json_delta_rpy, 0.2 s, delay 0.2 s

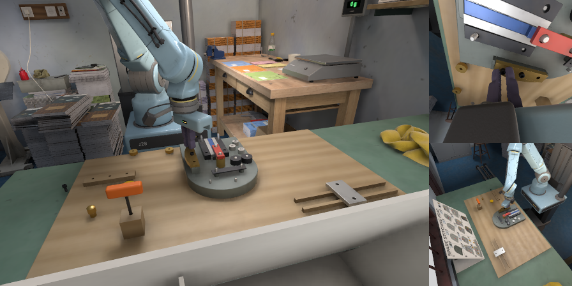R 456 97 77, 0 1 -100, 87 49 0, 8. Camera 1021 46 349, -88 19 -44, 23 97 -4

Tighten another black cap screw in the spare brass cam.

{"arm": {"position": {"x": 0.5, "y": 1.3, "z": -0.1}, "rotation": {"roll": 0.3, "pitch": 0.0, "yaw": -25.0}, "grip": 0.00}}
